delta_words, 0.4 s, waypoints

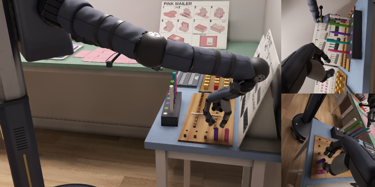R 221 542 999, -1 100 0, -79 -1 61, 20, tips 15 30 124, 24 64 125, 6 64 125, -10 40 66, -21 39 60. L 51 486 1391, 76 64 5, -36 37 86, 9, tips 15 -30 124, 16 -64 125, 6 -44 74, -10 -41 66, -22 -39 59. Base. Camera 615, -2 39 92, 100 5 0

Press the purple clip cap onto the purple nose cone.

R right 1 down 10 away 1 tipaway 0 close 1t500501500i500500500r500500500l500500500 L right 0t500500500i500501500m500500500r500500500l500500499 B500500500
